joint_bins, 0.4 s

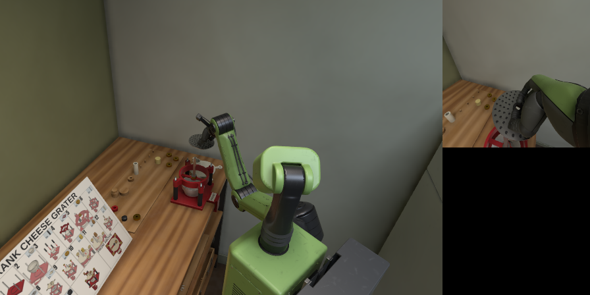R joints 54 19 100 -112 58, 643 -307 1126, 41 25 -88, 51 -86 -1, 7, tips 18 32 107, 18 64 108, 6 45 63, -10 43 56. Torso joints 669. Base. Camera -174 442 1849, 57 -61 -56, -69 -72 9

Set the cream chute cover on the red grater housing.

108 117 137 133 114 0 128 128 128 128 128 128 128 128 128 128 128 128 128 128 128 128
